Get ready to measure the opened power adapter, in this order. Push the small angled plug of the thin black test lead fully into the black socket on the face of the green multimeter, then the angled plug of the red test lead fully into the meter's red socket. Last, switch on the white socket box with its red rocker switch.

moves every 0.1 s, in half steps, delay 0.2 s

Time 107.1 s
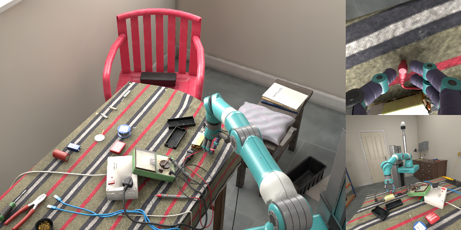C541 R534853607499600503430501429014t500485622i510513623m490514623e555782544

Rt500504500i500495500m500495500
Rt500499500i500500501m500495500
Ri500501500m500495500
Ri500500499m500495500
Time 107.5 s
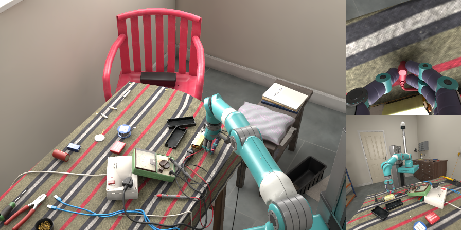C541 R534854607499600503430501429006t500488622i510509624m490509623e555783544

Rt500509497i500491497m500494497
Rt500517492i500486494m500490494
Rt500513495i500490496m500493496
Rt500513494i500489495m500492495
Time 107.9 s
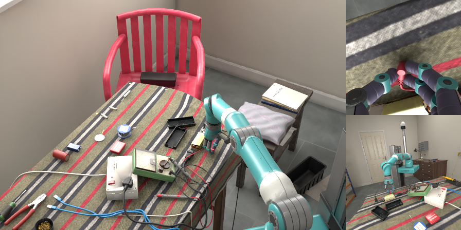C541 R534854607499600503430501429004t500488622i510508623m490505623e555783544

R500496500t500516493i500486494m500489495
R500478500
R498458500500504500500t500515493m500489495
R490444496500524504500i500485493
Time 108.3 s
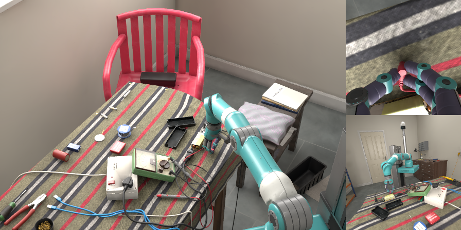C541 R534853607499600503430501429002t500490621i510508623m490505622e555782544

R476442489500548508500
R465452482499562512500
R457468478499566512500
R453480478497566512500t500515492i500484492m500488494
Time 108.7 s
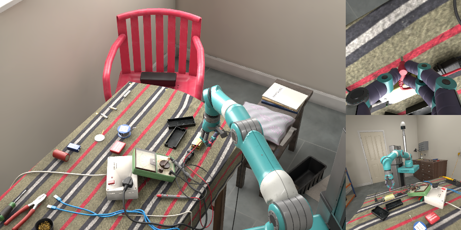C541 R530842605496600503415498447002t500491621i510508623m490505623e554774543

R453488480495566514500t500516492
R455490480495568514500i500483491
R455492478493566514500t500517491i500482491m500487494
R455492478491566514500t500519489i500481489m500486492
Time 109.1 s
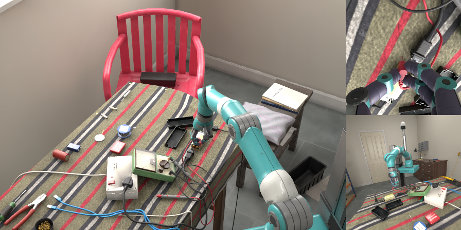C541 R520838601489599505401489494002t500491621i510508623m490505622e552765540

R453492480491566514500t500521488i500480489m500485492
R451492480491566516500i500479489
R447494476489566516500m500488494
R445498475489560514500i500479488
